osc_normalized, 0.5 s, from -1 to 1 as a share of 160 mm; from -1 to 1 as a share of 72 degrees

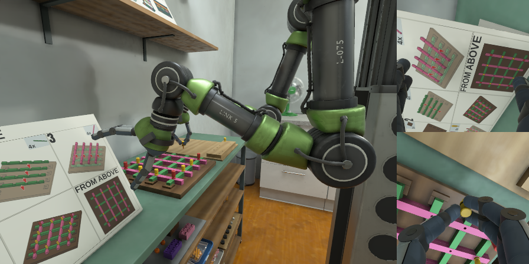R 557 -179 90, -7 -5 -100, -84 -54 9, 2, tips 0 -10 146, 12 9 146, -12 9 148. L 471 302 167, 81 17 -56, -55 -12 -83, 126, tips 0 75 145, 12 -74 147, -12 -74 147. Base. Camera 100 659 336, 40 -89 -21, -91 -41 0

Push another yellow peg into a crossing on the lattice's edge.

[0.144, 0.259, -0.076, 0.000, 0.012, 0.000, 1.00, 0.000, 0.000, 0.000, 0.000, 0.000, 0.000, 0.000, 0.000, 0.000, 0.001, 0.002, -0.001, 0.000, 0.000, 0.000, -1.00, 0.000, 0.000, 0.000, 0.000, 0.000, 0.000, 0.000, 0.000, 0.000, 0.000, 0.000, 0.000]
